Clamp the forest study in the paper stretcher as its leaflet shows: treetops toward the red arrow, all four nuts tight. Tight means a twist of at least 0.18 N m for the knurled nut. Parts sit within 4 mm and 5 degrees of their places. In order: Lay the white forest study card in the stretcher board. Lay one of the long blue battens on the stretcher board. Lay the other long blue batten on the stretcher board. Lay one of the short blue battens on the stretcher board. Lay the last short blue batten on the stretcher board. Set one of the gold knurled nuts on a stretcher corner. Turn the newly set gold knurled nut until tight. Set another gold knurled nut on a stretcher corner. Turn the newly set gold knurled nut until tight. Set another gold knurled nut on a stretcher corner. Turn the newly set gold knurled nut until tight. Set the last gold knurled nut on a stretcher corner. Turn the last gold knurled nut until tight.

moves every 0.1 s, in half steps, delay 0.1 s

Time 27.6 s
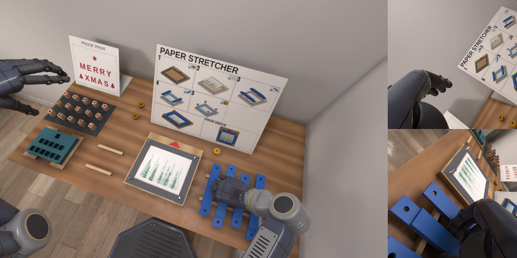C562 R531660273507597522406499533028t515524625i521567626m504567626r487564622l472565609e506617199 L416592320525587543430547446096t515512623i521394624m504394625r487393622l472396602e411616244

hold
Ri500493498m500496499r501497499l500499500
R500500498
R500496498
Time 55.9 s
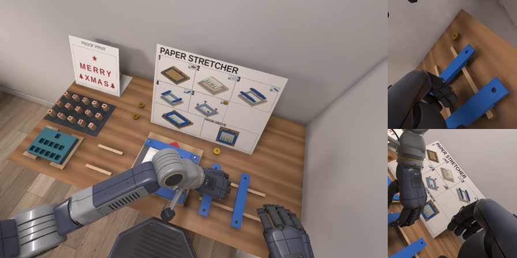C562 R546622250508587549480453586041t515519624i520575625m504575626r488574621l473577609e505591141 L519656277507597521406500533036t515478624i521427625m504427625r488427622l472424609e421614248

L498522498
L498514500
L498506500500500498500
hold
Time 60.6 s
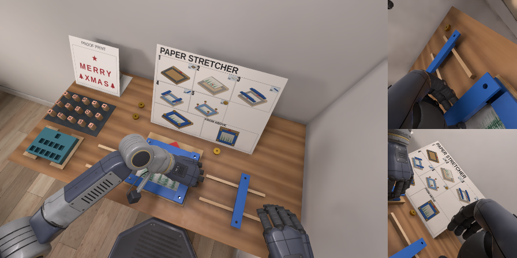C562 R546622250508587549480453586041t515519624i520575625m504575626r488574621l473577609e505591141 L500654286510597522408501539026t516474624i521433626m504433625r487438621l473437609e413616241

L500508498
L498506498
L498504498t499490497m500504498
hold
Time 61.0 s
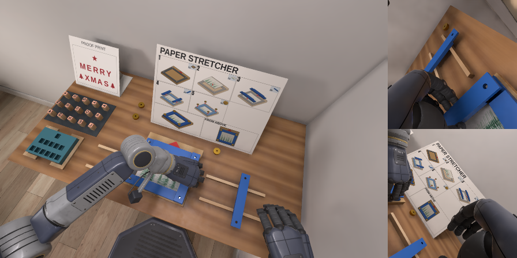C562 R546622250508587549480453586041t515519624i520575625m504575626r488574621l473577609e505591141 L500656286510597522408500539026t516474624i521433626m504433625r487438621l473437609e413616241

hold
hold
L498500498
L498502498
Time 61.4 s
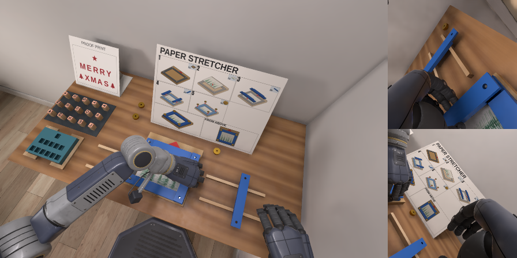C562 R546622250508587549480453586041t515519624i520575625m504575626r488574621l473577609e505591141 L500656286510597522408501539026t515474624i521434625m504434625r487438621l473437609e413616241

L498506498
L498508496
L500508496
L500508498
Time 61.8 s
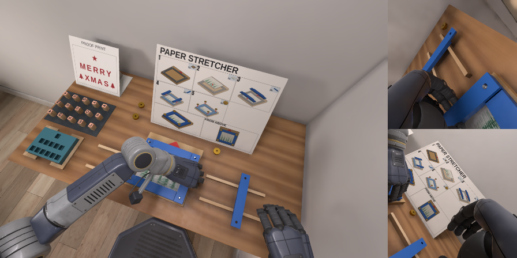C562 R546622250508587549480453586041t515519624i520575625m504575626r488574621l473577609e505591141 L500658285510597522408501539026t515474624i521434625m504434625r487438621l473437609e413616240

hold
hold
R498482500 Lt500492499i499505499m500503500
R498462500 L498498500t500497500i500502500m500501500
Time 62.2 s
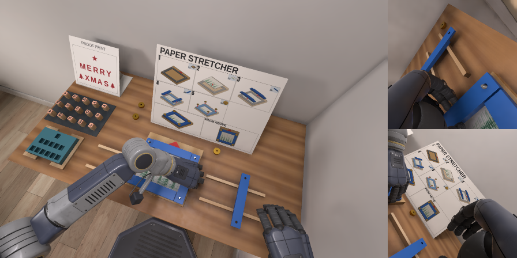C562 R546622250508587549480453586041t515519624i520575625m504575626r488574621l473577609e505591141 L500659285510597522408500539026t515475624i521434625m504434624r487438621l473437609e413616240

R498436498 L498490500t500501500i500499500m500499500r500499500l500499500
R498412498 L498476498t500502500i500498500m500498500r500497500l500497500
R498402498e536498497 L504458496500500498500t500503500i500496500m500496500r500496500l500496500
R498406500e546498498 L513444493500500496500t500499500i500501500m500500499r500501500l500501500
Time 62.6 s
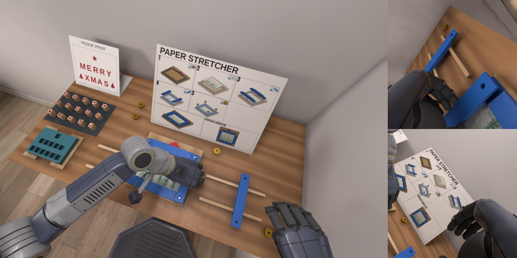C562 R546606250508587549480453586041t515519624i520575625m504575626r488574621l473577609e507590140 L500655285510597522408501539030t515477624i521432626m504432625r487436621l473435609e413616240

R498426500e540498501 L529444486499500490500t500502500i500496500m500497500r500492500l500492500
R498452500e528498502 L548450480497500484500m500497500r500492500l500491500
R498476500e514500501 L567460472498500480500r500492500
Re504500500 L579468467498498480500
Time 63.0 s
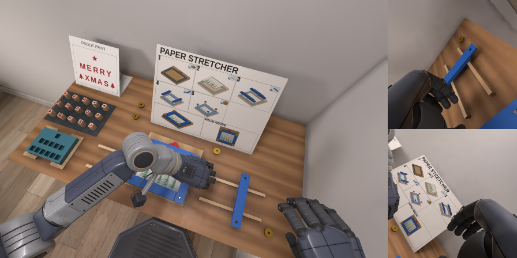C562 R546592250508587549480453586041t515519624i520575625m504575626r488574621l473577609e516589140 L509644282519596521408509539035t515478624i521428626m504429625r487429621l473427609e415616243

L583482463497498488500
L585494463498498498500
L589510464501496510500
L587520465500494520500
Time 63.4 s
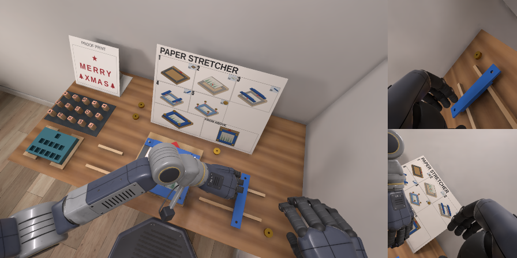C562 R546592250508587549480453586041t515519624i520575625m504575626r488574621l473577609e516589140 L528641274523595520408515537036t515479624i521427626m504428625r487427621l473425609e422614249

L575526470500494520500
L558528477501494516500
L533524487501496510500
L513518493
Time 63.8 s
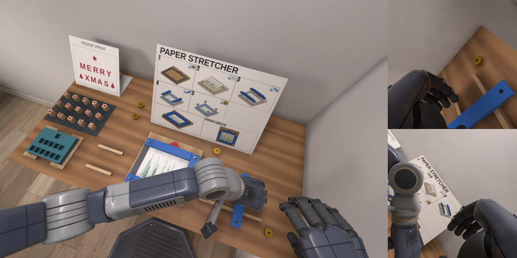C562 R546592250508587549480453586041t515519624i520575625m504575626r488574621l473577609e516589140 L543647268508597521406501533036t515479624i521427626m504428625r487427621l473425609e438607256

hold
L496502500500500500500
hold
hold
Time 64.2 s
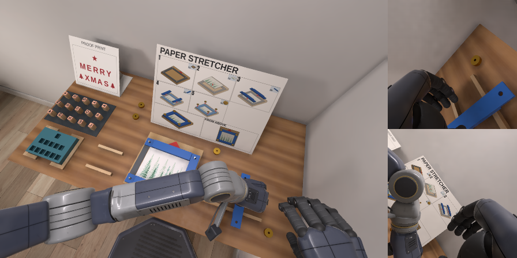C562 R546592250508587549480453586041t515519624i520575625m504575626r488574621l473577609e516589140 L544649268507597521406500533036t515479624i521427626m504428625r487427621l473425609e440606256

hold
L498498498
L498502498
L498510498
L498522500
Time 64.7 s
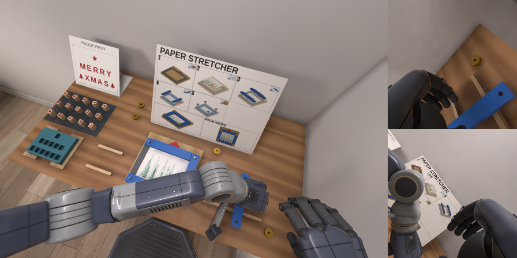C562 R546592250508587549480453586041t515519624i520575625m504575626r488574621l473577609e516589140 L544649268507597521406500533036t515479624i521427626m504428625r487427621l473425609e441606256

L498532500
L498536498
L498534498
L496526498
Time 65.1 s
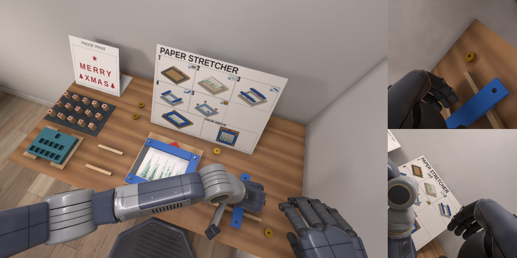C562 R546592250508587549480453586041t515519624i520575625m504575626r488574621l473577609e516589140 L544656268507598521406500533036t515479624i521427626m504428625r487427621l473425609e440606255

L496518498
L498510500
hold
hold
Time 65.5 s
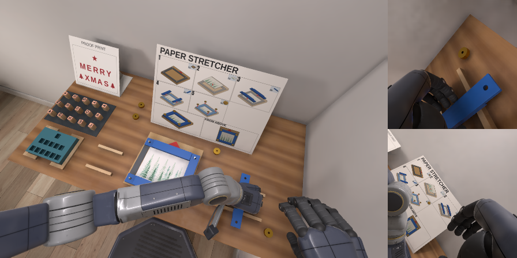C562 R546592250508587549480453586041t515519624i520575625m504575626r488574621l473577609e516589140 L544661268507598521406500533036t515479624i521427626m504428625r487427621l473425609e440606255

hold
Lt500495500i500506499m500504500r500505500l500505500
hold
Li500506500m500504500r500505500l500505500
Lt500496500i500504500m500504500r500505500l500505500
